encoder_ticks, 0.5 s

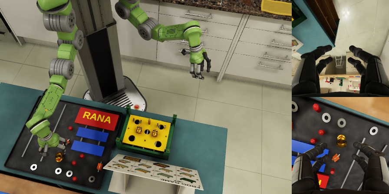R joints 41 -12 80 32 143 116 -143, 438 -499 101, 10 -4 -99, -45 -89 -1, 66, tips 18 -41 146, 18 41 146, -18 40 146, -18 -40 147. L joints 16 -24 83 70 134 129 51, 527 320 251, 42 11 -90, -37 93 -6, 43, tips 18 30 146, 18 -29 146, -18 -30 146, -18 29 146. Torso joints 720. Base. Camera 1051 -351 1363, -43 27 -86, 53 85 0
2516,1914,2960,2410,3678,3367,423,66,18,-41,146,18,41,146,-18,40,146,-18,-40,147,2227,1771,2993,2843,3573,3517,2624,43,18,30,146,18,-29,146,-18,-30,146,-18,29,146,720,0,0,2048

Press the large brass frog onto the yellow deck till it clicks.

2518,1914,2939,2412,3689,3338,420,66,18,-42,147,18,41,146,-18,40,146,-18,-41,147,2227,1771,2996,2841,3571,3520,2622,43,18,29,146,18,-30,146,-18,-30,146,-18,29,146,718,0,0,2048
